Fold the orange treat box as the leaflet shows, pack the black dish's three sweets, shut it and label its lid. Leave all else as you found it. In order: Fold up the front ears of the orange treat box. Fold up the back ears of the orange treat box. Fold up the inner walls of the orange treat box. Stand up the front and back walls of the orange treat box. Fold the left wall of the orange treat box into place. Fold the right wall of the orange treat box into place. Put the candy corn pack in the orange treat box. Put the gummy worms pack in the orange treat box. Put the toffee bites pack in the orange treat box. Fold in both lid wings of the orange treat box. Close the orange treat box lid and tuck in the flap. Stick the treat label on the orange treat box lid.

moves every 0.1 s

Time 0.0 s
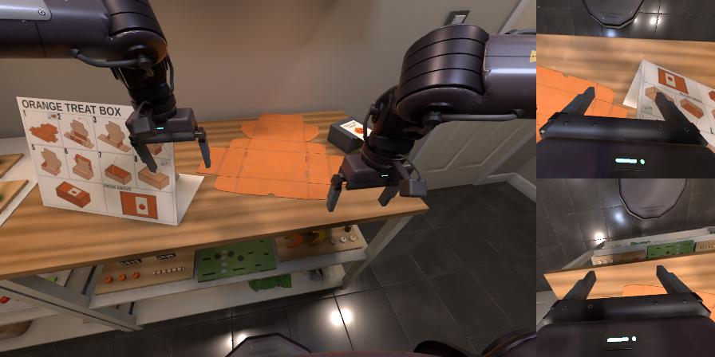C547 R546593313500600500401500488110e605511268 L448581332500600500401500488110e410501266 E493546

R500499499 L499499499
R500498499 L499498499
R499495499e498495502 L500496499e501497502
R499491499e498490502 L500492498e501492502
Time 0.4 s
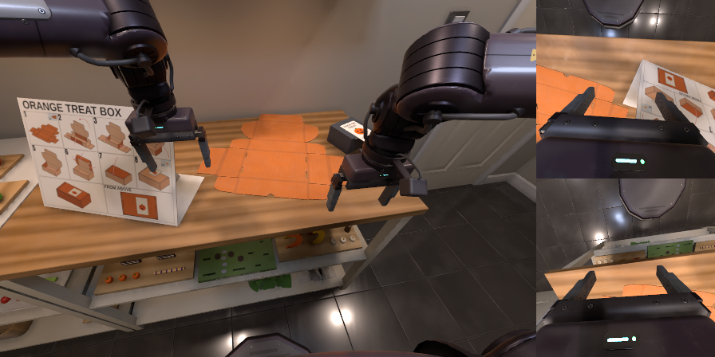C547 R546592313500600500401500489110e605511268 L448581332500600500401500488110e410501265 E493546

R500487499e499487502 L499487498e501488502
R500483498e499483502 L499483499e501484502
R499480498e498480502 L500480499e501481502
R499477499e498478501 L500477499e502479502
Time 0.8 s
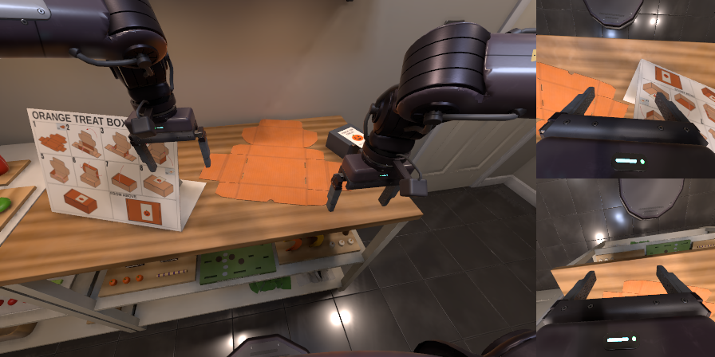C547 R546592313500600500401500489110e605511268 L448581332500600500401500488110e410501265 E493546

R500473499e498477501 L499473499e503478501
R500474499e498477501 L499474499e503478501
R499478499e498479502 L500478498e502480502
R499480499e498480502 L500480498e501481502
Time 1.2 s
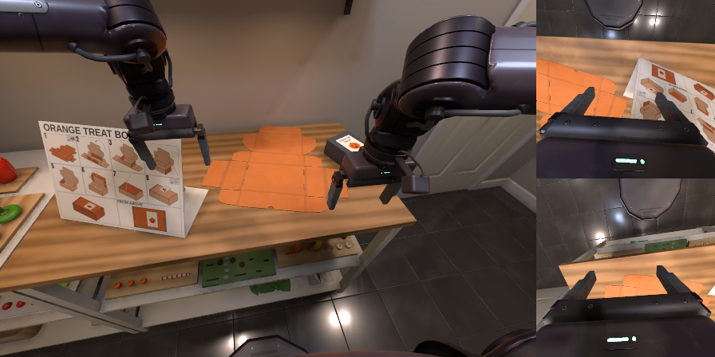C547 R546591313500600500401500489110e605512267 L448579332500600500401500488110e411501265 E493546

R499479499e498480502 L499480499e501481502
R500480498e499480502 L499481499e501481502
R500480498e499479502 L499480498e501480502
R500479498e498478502 L500478498e502479502
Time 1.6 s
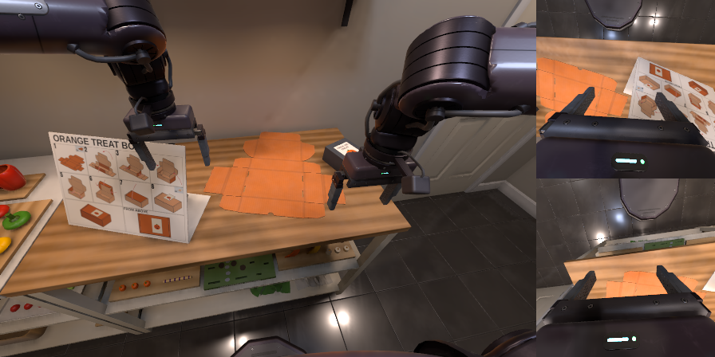C547 R546591313500600500401500489110e605512267 L448580331500600500401500488110e410501265 E493546

R499477499e498478502 L500477498e502479502
R499478499e498479502 L500479499e501480502
R499480499e498479502 L499480499e501481502
R500480499e498479502 L499479499e502481502
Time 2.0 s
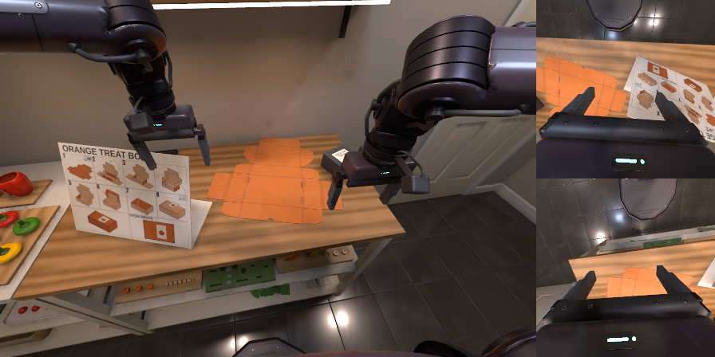C547 R546591313500600500401500489110e605512267 L448579332500600500401500488110e411501265 E493546

R500479499e499480502 L499479498e502481502
R499480498e499480502 L500480498e501481502
R499479498e498479502 L500480498e502481502
R500480498e498479502 L499480499e502481502
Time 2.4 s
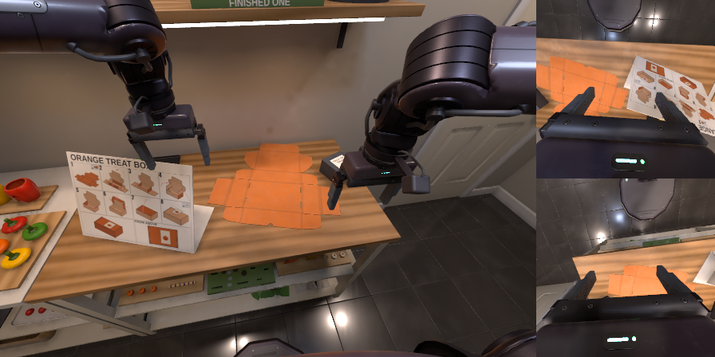C547 R546591313500600500401500489110e605512267 L448579331500600500401500488110e410501265 E493546

R500479499e498479502 L499479499e502481502
R499480499e498480503 L499481499e501481503
R499480499e498480503 L500481498e501481503
R499479498e498479502 L499479498e502480502
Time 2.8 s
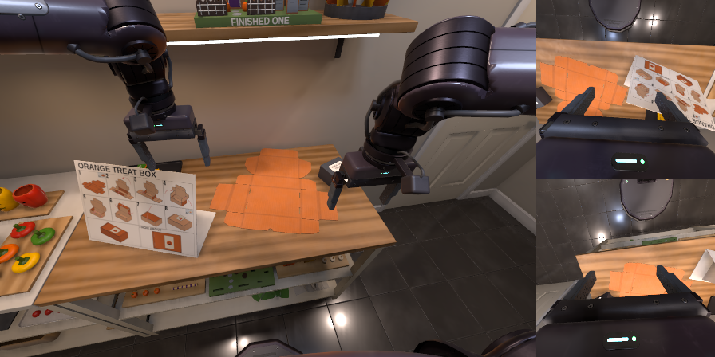C547 R546591313500600500401500489110e605512267 L448580331500600499401500488110e410501265 E493546

R500479498e498479502 L499479498e502480502
R500479498e498479502 L500479498e502480502
R499480499e498479502 L500480498e502481503
R499480499e498480502 L499480499e502481503
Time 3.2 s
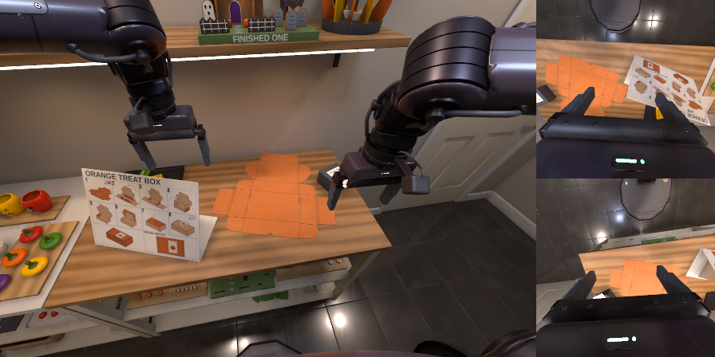C547 R546591313500600500401500488110e605512267 L448580331500600500401500488110e410501265 E493546

R500480499e498480502 L499480499e502481503
R500480498e499480502 L499480499e501481503
R499482498e499480503 L500483498e501481503
R499486498e498482504 L500487498e500484504
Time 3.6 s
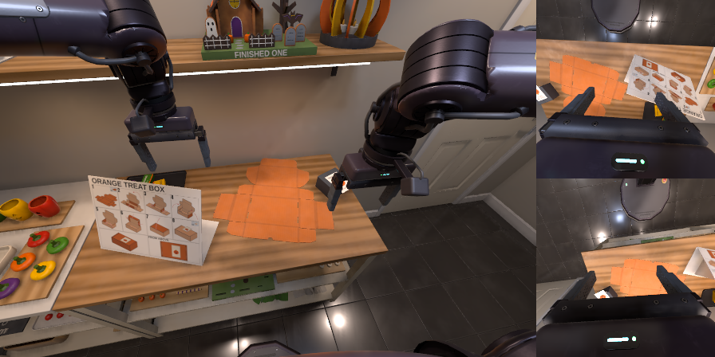C547 R546592313500600500401500488110e605511267 L448580331500600500401500488110e410500265 E493546

R499490499e498488503 L499491498e501490503
Re498494502 L499494499e501496502
Le502499502
R500498498
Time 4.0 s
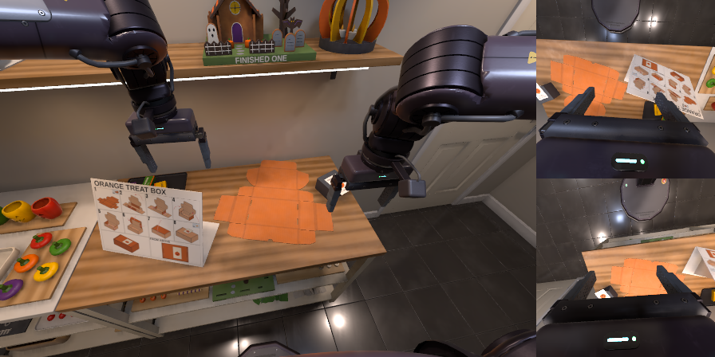C547 R546593313500600500401500489110e605511268 L448581331500600499401500488110e410501265 E493546

R500498498
hold
hold
B501498501
B503491503
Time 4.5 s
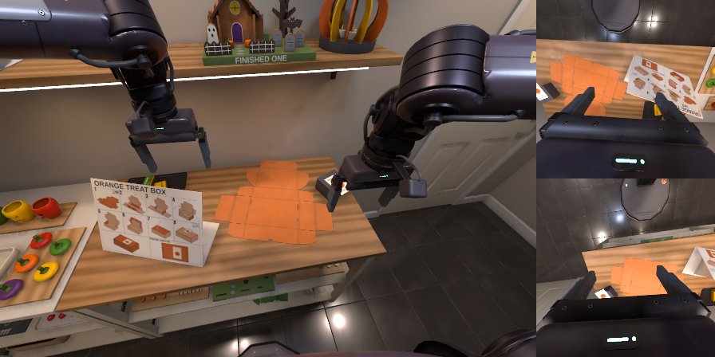C547 R546593313500600500401500489110e605511268 L448581331500600500401500488110e410501265 E493546

B505480507
B508470511
B511462513
B513455515
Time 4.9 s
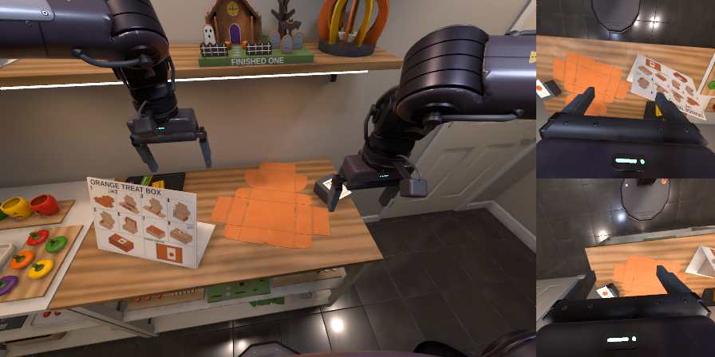C547 R547592313500600500401500489110e607512268 L449581332500600500401500488110e412501267 E493546

B514450517
B515447519
B516446519
B516447519
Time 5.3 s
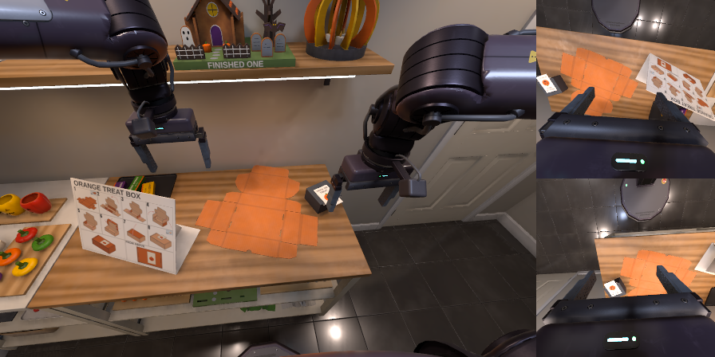C547 R546593313500600500401500488110e604511268 L448581332500600500401499488110e410501265 E493546

B515450518
B513455517
B511461514
B509469511
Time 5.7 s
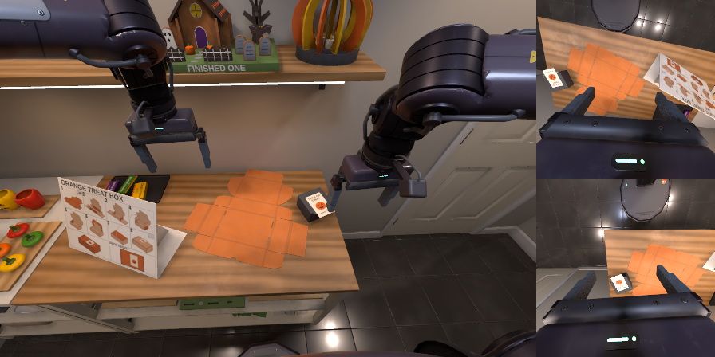C547 R545593313499600500401499489110e603511267 L447581331499600499401499488110e409501264 E493546

B506478508
B503488504
hold
hold
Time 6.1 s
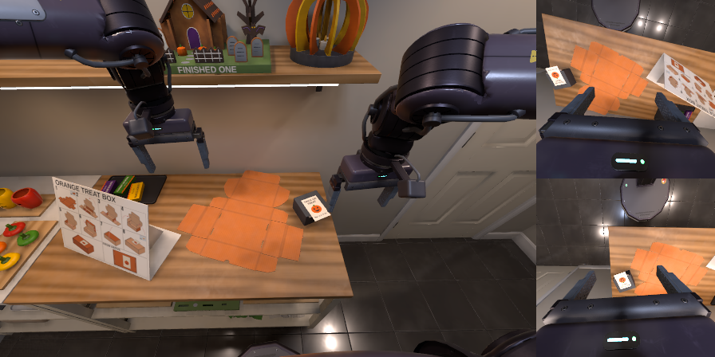C547 R545593312500600500401500489110e603511267 L447581331499600499401499488110e408501264 E493546

hold
hold
L503500500
hold
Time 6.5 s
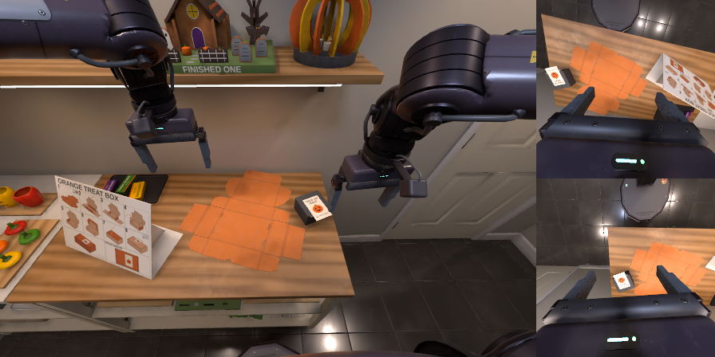C547 R546592313500600500401500489110e605511268 L448581331500600500401500488110e411501266 E493546

hold
hold
hold
hold
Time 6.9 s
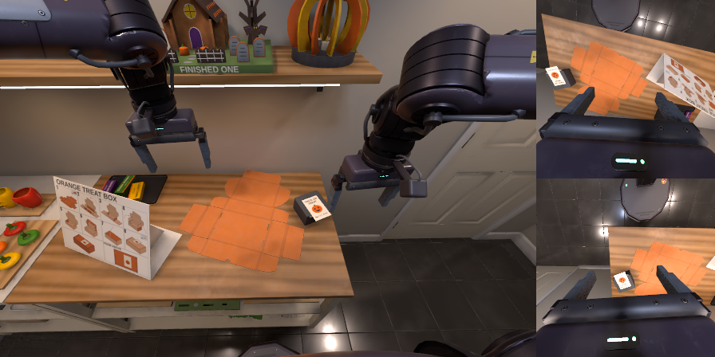C547 R546593313500600500401500489110e605511267 L448581331500600499401499488110e410501265 E493546

L499500498
L501501499500501500500
L504504500500503499500
L506507501500504499500
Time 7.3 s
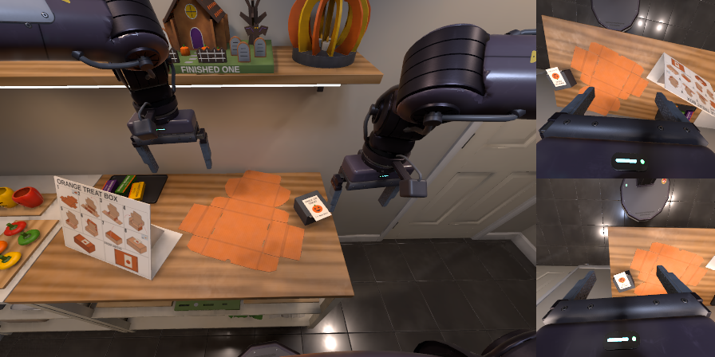C547 R546593313500600500401500489110e605511268 L449582332500600499400500490110e410501266 E493546

L508511501500506499500e499510511
L511514501501508498500e497513513
L514517502501509497500e497515514
L517519502501511496500e498516515
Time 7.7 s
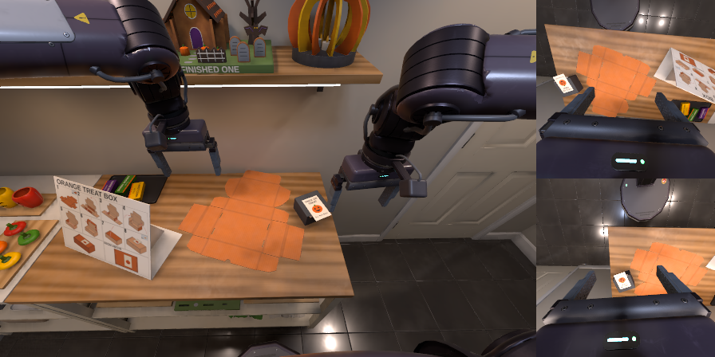C547 R546593313500600500401500489110e605511268 L454588333503600500400503502110e409506270 E493546

L520521501501512495500e497520517
L523523501502513495500e496523518
L526524501503514494500e496526518
L528525501503514492500e495529517
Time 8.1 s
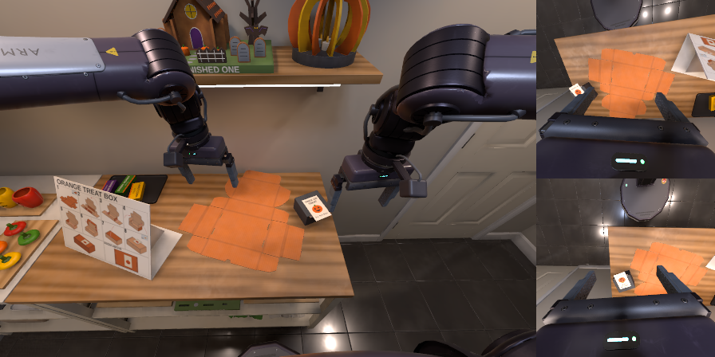C547 R546593313500600500401500489110e605511267 L462597334509600501402509519110e407515277 E493546

L529525500504514491500e495532517
L531524500505514491500e495534516
L532523500506513490500e495537515
L532522500506512489500e493540512
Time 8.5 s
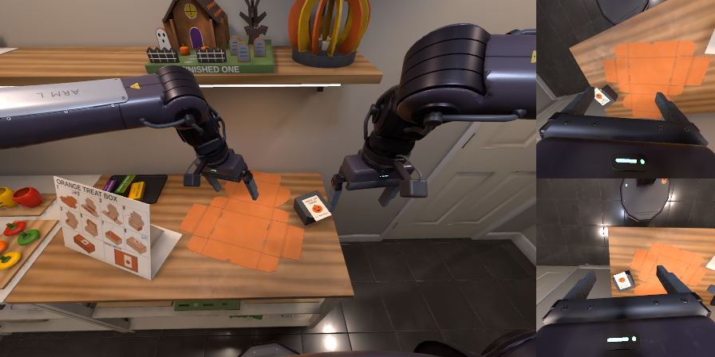C547 R546593313500600500401500489110e605511267 L478610335525597504412521542110e404530284 E493546

L531520500507511489500e494543510
L530518501508509489500e494544507
L528515502509507488500e493544503
L524514504509505488500e493544500
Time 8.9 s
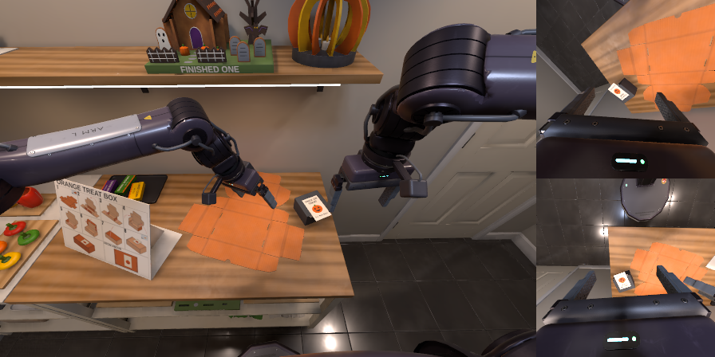C547 R546593313500600500401500489110e605511267 L491618336542590510423529557110e401549287 E493546

L519513506509503489500e494546496
L514513507509501491500e496548494
L508512509509498492500e495545490
L502513510509496493500e495544486
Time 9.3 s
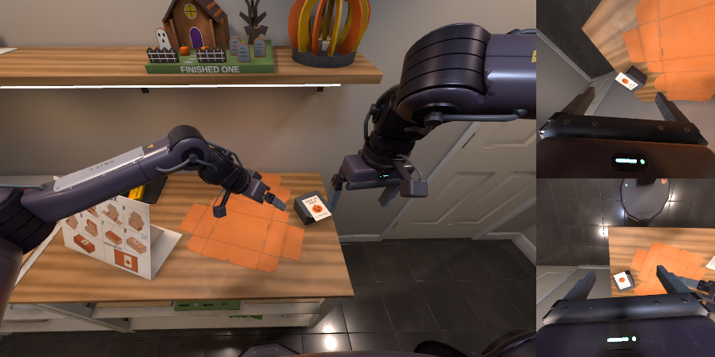C547 R546592313500600500401500489110e605511267 L498623339553583519429532563110e399568284 E493546

L496514511509495494500e495542483
L490516511508494496500e496539481
L484518511507492498500e497537479
L479520510506491500500e498534477
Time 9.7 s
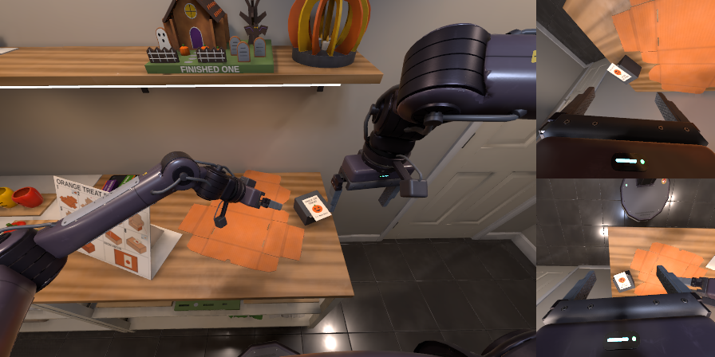C547 R546592313500600500401500489110e605511267 L495631345556575535425529559110e396586275 E493546

L474522508505490502500e498531476
L470524506504490504500e498528475
L467525503503490505500e498526474
L464525500502490506500e498523474
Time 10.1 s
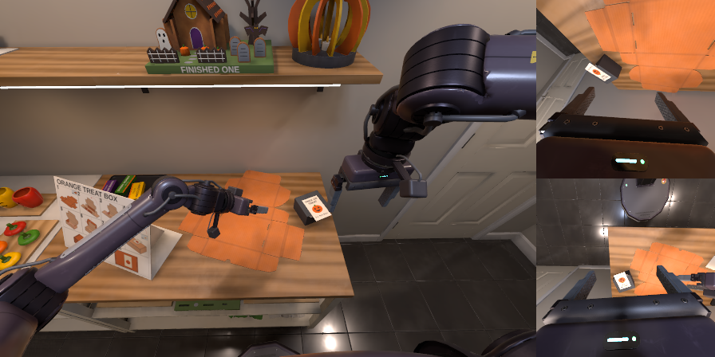C547 R546593313500600500401500489110e605511267 L482642349547575547416522549110e395599264 E493546

L463526497501491506500e498520474
L464525496500492506500e499516476
L464524493499492507500e500514478
L465522491499492508500e500512479
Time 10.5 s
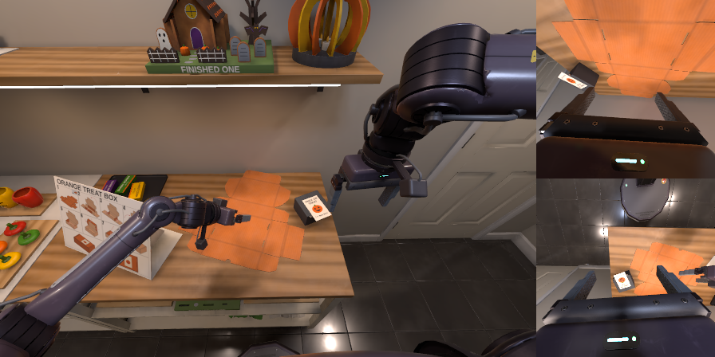C547 R546592313500600500401500489110e605511268 L466653347533579552408513538110e394606253 E493546

L468520490499494507500e500509481
L472518490498495506500e500507484
L475516490498495506500e501506487
L478512491498496506500e501505489
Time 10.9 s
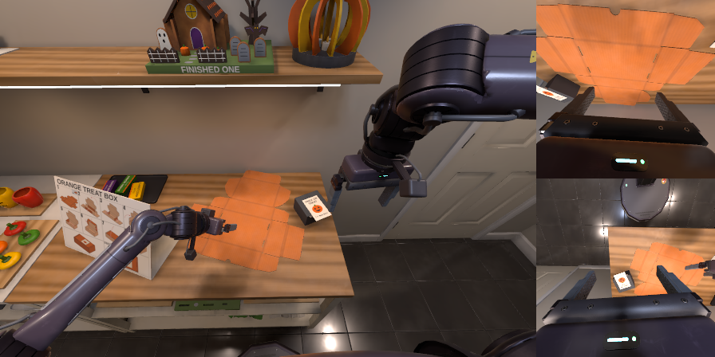C547 R546593313500600500401500489110e605511268 L453662343520583552405504530110e393609245 E493546

L483509492499497504500e501504491
L488507493499498503500e500503494
L492504495499498502500e501502498
L496501498
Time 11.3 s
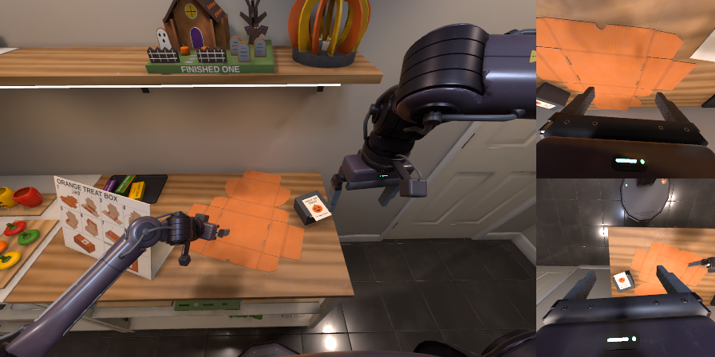C547 R546592313500600500401500489110e605511268 L448665341514585551404500526110e393610241 E493546

hold
hold
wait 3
L501499498
hold
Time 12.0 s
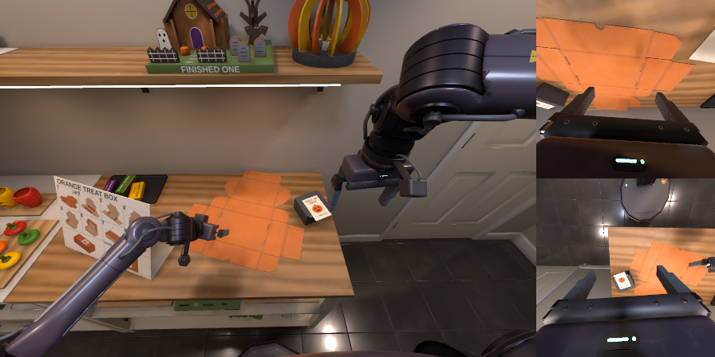C547 R546592313500600500401500489110e605511268 L447665341514585551403500526110e393610241 E493546

L500499498
hold
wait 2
R500500499
R499501501501499500500
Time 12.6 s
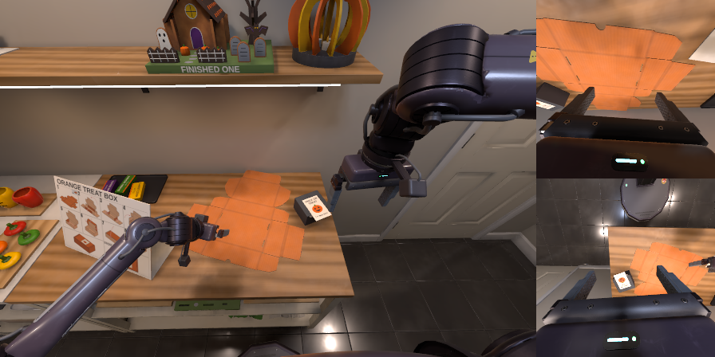C547 R546593313500600500401500488110e605511268 L447665341514585551403500526110e393610241 E493546

R497502503501498500500
R495504505502497500500e496502509
R493505506503496500500e496504511
R492507508504496500500e494505513
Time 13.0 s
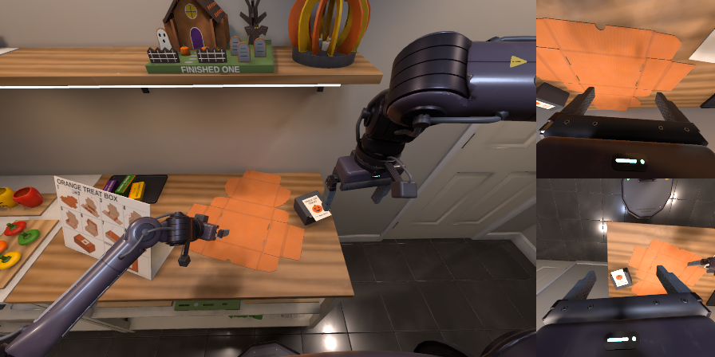C547 R544595316500600504401501483110e604512271 L447665341514585551403500526110e393610241 E493546

R490508510504495500500e494505515
R488509511504494500500e493507517
R485510512505493500500e492508518
R483512513506493501500e492510518
